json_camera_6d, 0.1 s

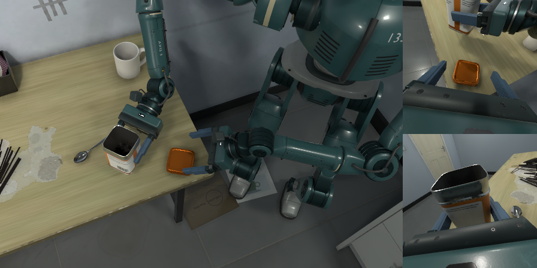R -206 49 1055, -45 86 -26, -89 -41 17, 73. L -28 52 1103, -86 15 50, 14 -85 51, 104. Camera 1054, 7 -50 -86
{"right": {"position": [-0.206, 0.049, 1.055], "rotation": [-0.037, -0.304, -0.952, -0.894, -0.415, 0.168], "gripper": 0.073}, "left": {"position": [-0.028, 0.052, 1.103], "rotation": [-0.498, -0.503, -0.706, 0.144, -0.851, 0.505], "gripper": 0.104}}

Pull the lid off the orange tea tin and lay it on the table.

{"right": {"position": [-0.192, 0.046, 1.056], "rotation": [-0.030, -0.301, -0.953, -0.909, -0.388, 0.151], "gripper": 0.064}, "left": {"position": [-0.018, 0.049, 1.099], "rotation": [-0.537, -0.490, -0.687, 0.136, -0.854, 0.503], "gripper": 0.104}}
